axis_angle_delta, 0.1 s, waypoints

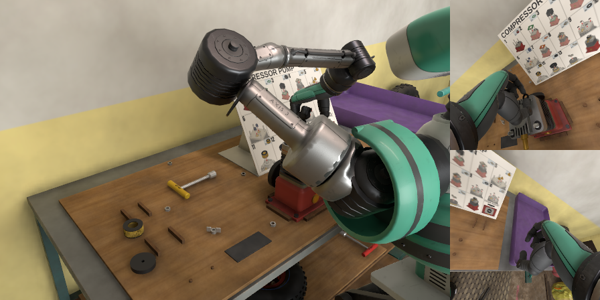R 416 -343 284, 0 1 -100, 100 -9 0, 12, tips 17 28 107, 18 66 108, 6 43 74, -10 41 66, -21 38 59. L 395 97 204, 2 1 -100, -93 -36 -3, 4, tips 18 -33 107, 18 -60 108, 6 -44 68, -10 -41 60, -22 -40 54. Base. Camera -297 638 578, 81 -37 -46, -41 -91 1

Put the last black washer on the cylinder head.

right gripper: 1.2; thumb: -0.1 -0.1 0.0; index: 0.0 0.0 0.0; middle: 0.0 0.0 0.0; ring: 0.0 0.0 -0.1; little: 0.0 0.0 0.0
left position: 0.0 0.0 -0.6; rotation: -0.08 0.52 -0.85 0.7; gripper: 0.2; thumb: 0.0 -0.2 -0.1; index: 0.0 0.3 -0.2; middle: 0.0 0.0 0.0; ring: 0.0 0.0 0.0; little: 0.1 -0.1 -0.1
base: 0.0 -0.1 0.0
